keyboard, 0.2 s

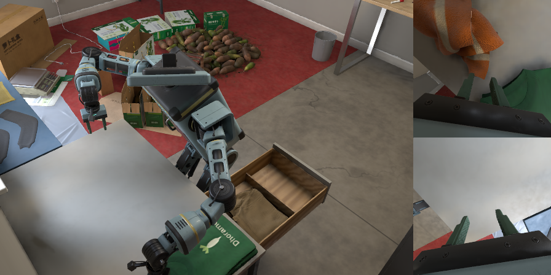R -506 1193 1350, 0 100 -1, -92 0 -40, 59. L -153 1316 626, -3 100 -7, 20 7 98, 36. Base. Camera 1558, 1 68 74, 100 -2 0

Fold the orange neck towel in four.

L> d4 f13 e2
